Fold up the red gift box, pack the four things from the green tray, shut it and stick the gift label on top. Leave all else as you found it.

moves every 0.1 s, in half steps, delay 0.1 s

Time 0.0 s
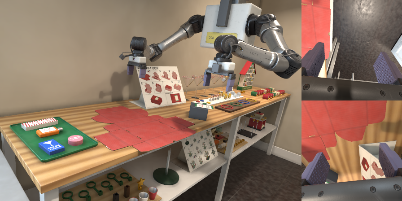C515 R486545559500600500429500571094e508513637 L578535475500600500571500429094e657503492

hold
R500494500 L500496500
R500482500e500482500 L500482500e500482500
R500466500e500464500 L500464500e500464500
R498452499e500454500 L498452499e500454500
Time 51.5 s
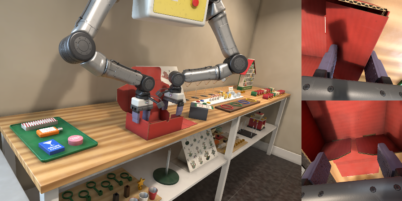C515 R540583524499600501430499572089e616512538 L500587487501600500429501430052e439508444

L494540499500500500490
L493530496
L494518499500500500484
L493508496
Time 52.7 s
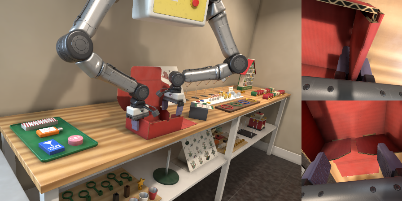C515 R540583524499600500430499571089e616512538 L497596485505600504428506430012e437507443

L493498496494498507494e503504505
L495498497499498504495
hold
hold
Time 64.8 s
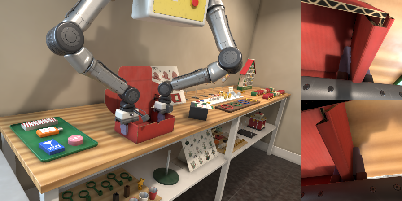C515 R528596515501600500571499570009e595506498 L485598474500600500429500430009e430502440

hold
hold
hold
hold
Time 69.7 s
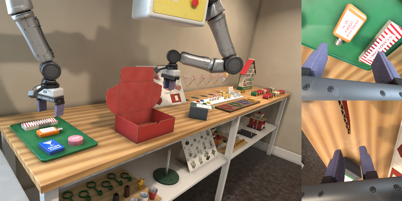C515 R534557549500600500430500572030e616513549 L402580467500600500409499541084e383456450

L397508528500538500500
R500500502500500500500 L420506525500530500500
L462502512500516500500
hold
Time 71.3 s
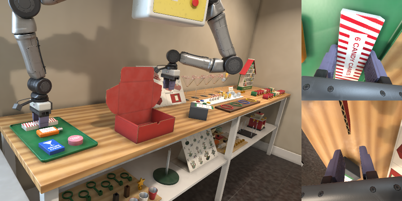C515 R534557549500600500430500571030e616513550 L387600478500600500423500563050e384473463

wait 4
L500482500
L504460499
L516438493
L536430486
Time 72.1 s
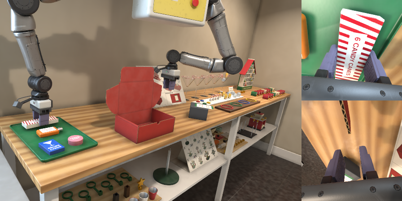C515 R534557549500600500430500571030e616513550 L388596478500600500423500564049e383470461

L566446474500502500500
L588470467
L603484464500502500500
L605486463500502500500
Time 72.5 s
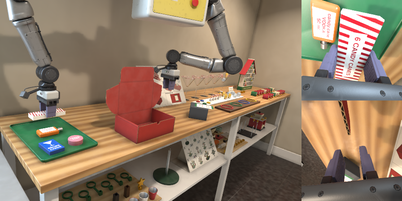C515 R534557549500600500430500571030e616513550 L400585473499600499423500564049e383461454

L606486461
L606486461500502498500
L606484461500504498500
L606484461
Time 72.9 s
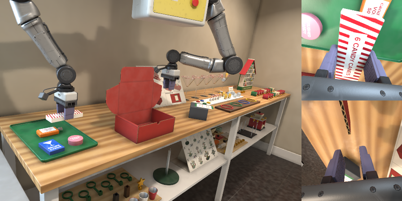C515 R534557549500600500430500571030e616513550 L423582464500600500424500565049e387464449

L606486461500502500500e529534482
L604486467500502500500
L601488478500502500500
L599490490500502500500
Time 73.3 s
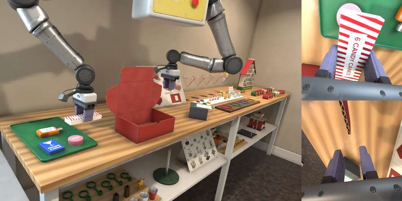C515 R534557549500600500430500571030e616513550 L445578456500600500426500567049e393470444

L593492513500504500500
L589494533
L584498552
L583500566500502500500
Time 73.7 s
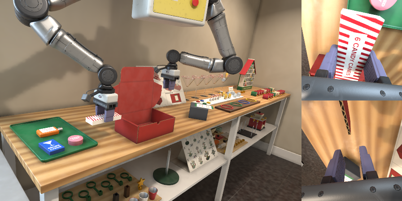C515 R534557549500600500430500571030e616513550 L466577458499600500427500568049e403481441

L582502579e554576525
L580502580500502500500
L580502582500504500500
L580502580
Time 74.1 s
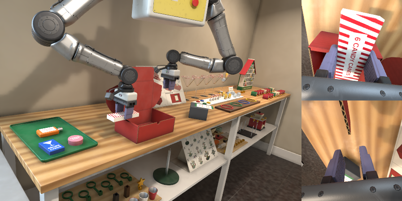C515 R534557549500600500430500571030e616513550 L483577474499600500428499569049e415497446

L580502580500502498500
L578502580e573562550
L575506577500502500500
L570514572
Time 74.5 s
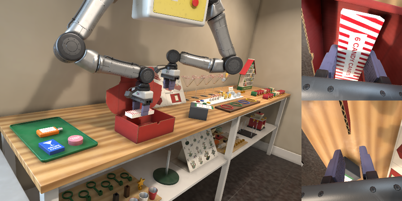C515 R534557549500600500430500571030e616513550 L501577490500600500429500570049e430511454

L547540546
L524568522
L504586507
L501586502
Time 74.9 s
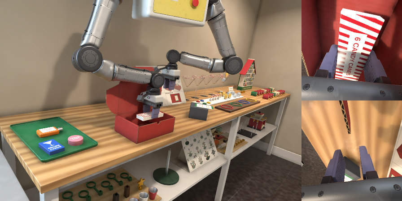C515 R534557549500600500430500571030e616513550 L512586501499600500430500571049e443519463

L498564500
L500538498500502500515
L499516498
hold
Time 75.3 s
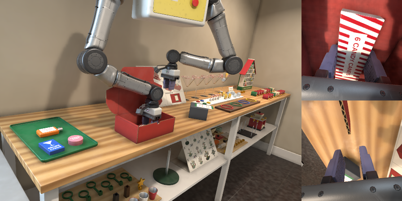C515 R534557549500600500430500571030e616513550 L512600501499600500430500571049e446521466

hold
hold
L500500500
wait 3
L500484500
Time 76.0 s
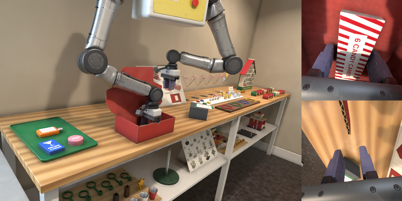C515 R534557549500600500430500571030e616513550 L512601501499600500430500572064e446521466

L500462500e486496497
L500432500e480492489
L497408497e478488481
L485414484e470482470
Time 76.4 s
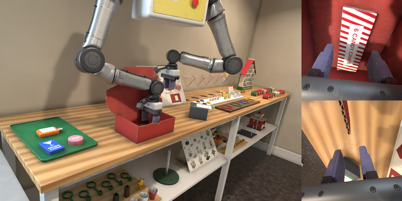C515 R534557549500600500430500571030e616513550 L512590501499600500430500572064e444520465

L467436466e457474463
L445464444e440462455
L429486426e427450452
L422496418e421442451
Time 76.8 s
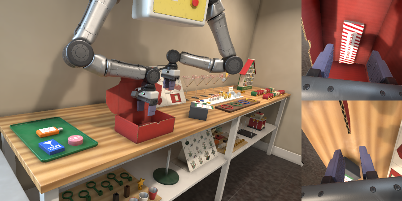C515 R534557549500600500430500571030e616513550 L503578493499600500430500572064e435514457

L422496418e424438456
L424498421
L424498421
L422496418500498498500
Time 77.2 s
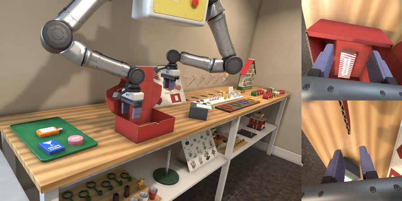C515 R534557549500600500430500571030e616513550 L486577476499600500430500572064e419501448

L422496420
L421498424500500500500
L422500427500500500528
L417502432
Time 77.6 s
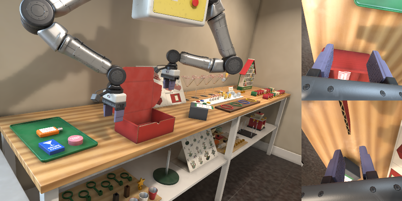C515 R534557549500600500430500571030e616513550 L469577459500600500430500571064e406486442

L413506441
L406512452e459448509
L401516459
L395518466
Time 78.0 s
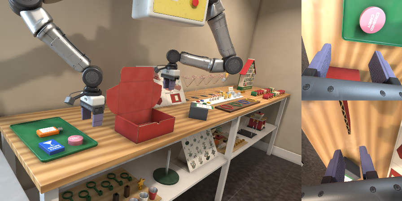C515 R534557549500600500430500571030e616513550 L450578447500600500430500571076e396473441

L402518469
L439512482
hold
hold
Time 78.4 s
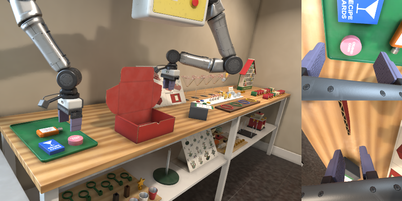C515 R534557549500600500430500571030e616513550 L433581442501600500430500571092e391465443

hold
L511528513500500500484
L521554523
L527564527500500502500
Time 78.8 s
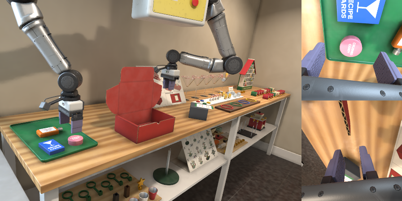C515 R534557549500600500430500571030e616513550 L435585444501600500430500571092e392467443

L518556519
L508548508
L503540505500500500470
L500528500
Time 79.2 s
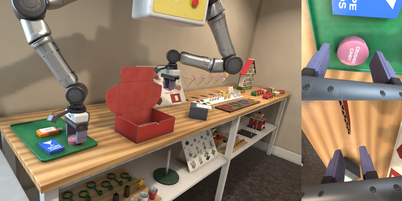C515 R534557549500600500430500571030e616513550 L438597447499600500430500571072e398479444

L500516500
L499506498
hold
hold
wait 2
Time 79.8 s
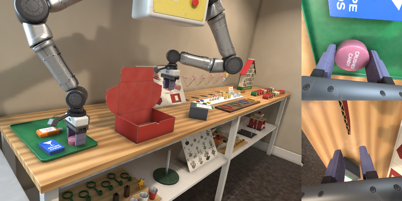C515 R534557549500600500430500571030e616513550 L438600447500600500429500571057e400481444

L500488500
L502468500
L512438501
L528420504e472456498
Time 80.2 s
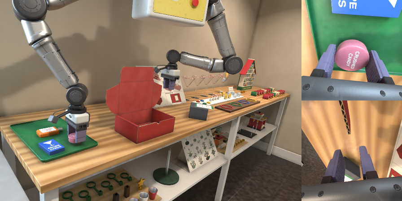C515 R534557549500600500430500571030e616513550 L439595447499600500429500571057e399479444

L552426508
L573444515
L590458527
L594468538
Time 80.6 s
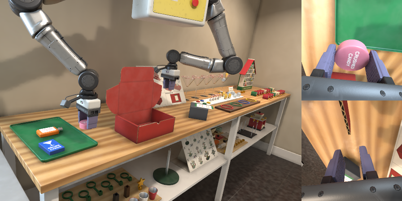C515 R534557549500600500430500571030e616513550 L451581449499600500429500571057e396474443

L587478549
L580488555500502500500
L573496564
L574502570e545566521
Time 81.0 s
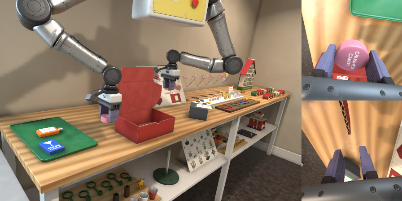C515 R534557549500600500430500571030e616513550 L469576460499600500430500572057e403483442

L575504575
L575504577
L570510570
L560522559
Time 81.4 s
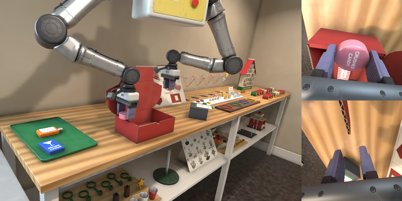C515 R534557549500600500430500571030e616513550 L485577476499600500430500571057e414497446

L539546538
L516570518
L501584502e521526525
L500584500
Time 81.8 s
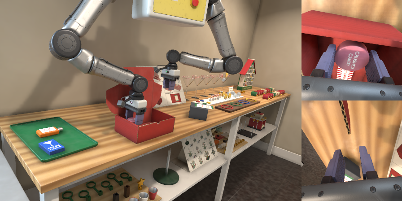C515 R534557549500600500430500571030e616513550 L492589482499600500430500571057e425507452

L500562502
L500534500500500498515
L498512500
hold
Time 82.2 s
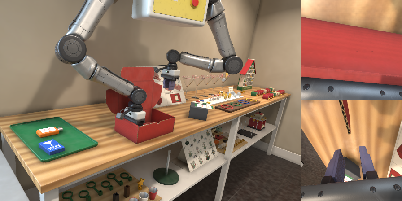C515 R534557549500600500430500571030e616513550 L493600483500600500430500572057e428511455

hold
hold
hold
hold
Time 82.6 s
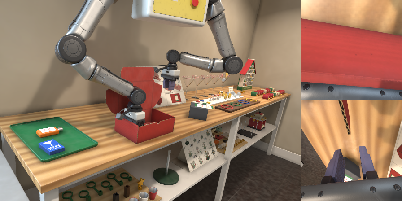C515 R534557549500600500430500571030e616513550 L492601483500600500430500572072e428511455

hold
L500486498
L500468498
L500438500
L498412500
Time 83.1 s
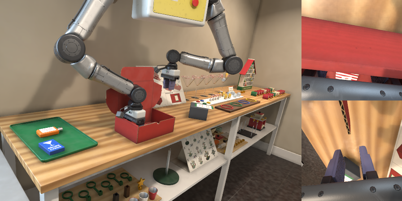C515 R534557549500600500430500571030e616513550 L493597482500600500430500572072e427510454

L489412487
L475428474e460462476
L456458451500498502500e451452474
L437482434
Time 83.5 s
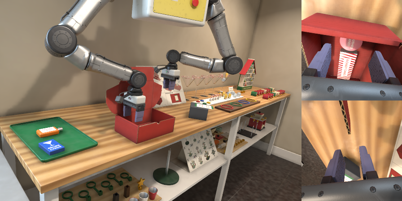C515 R534557549500600500430500571030e616513550 L490580480500600500430500572072e420503449

L428494422500498500500
L425494423
L426496428500498500500
L425496433500498500512
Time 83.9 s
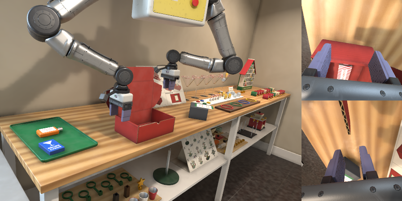C515 R534557549500600500430500571030e616513550 L475577465500600500429500570072e408490443

L421498443500498500500
L416500456
L410504471500498500500
L405506484
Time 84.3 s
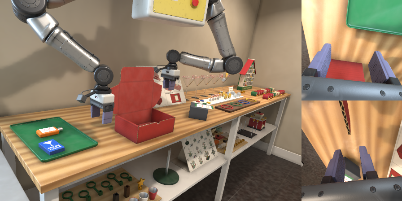C515 R534557549500600500430500571030e616513550 L458577453500600500428500570072e399476441

L400508496500498500500
L397508503
L396508507498498500500
L396510507
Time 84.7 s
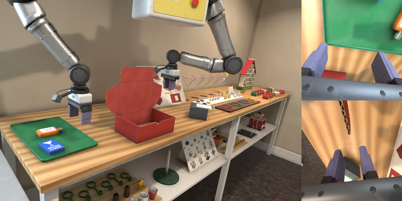C515 R534557549500600500430500571030e616513550 L437578451500600500427500568084e391465444

L396510507500498500500
L398508507
L395508509500498502500
L402508508500496502500
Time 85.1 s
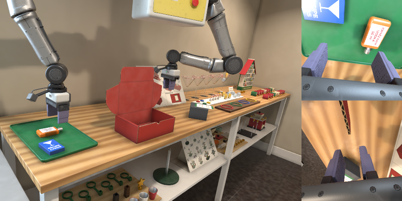C515 R534557549500600500430500571030e616513550 L415580453500600500426501568084e386458447

L441506505
L480502499
hold
hold
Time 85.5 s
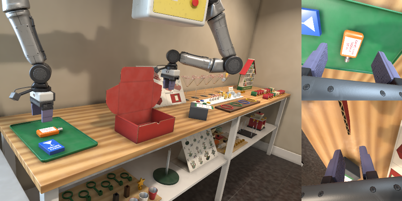C515 R534557549500600500430500571030e616513550 L401581454500600499425500566084e384455449

L515526516502506500484
L528554531502510499500
L533564534500508498500e514568518
L523558526500506500500e514560520
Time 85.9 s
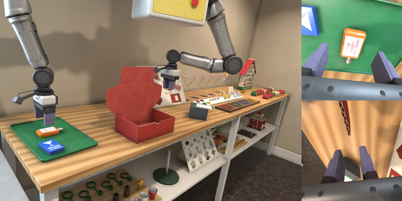C515 R534557549500600500430500571030e616513550 L404587457500600500428500569078e386461449

L511548513
L505542503500502500479
L500530500
L500516500
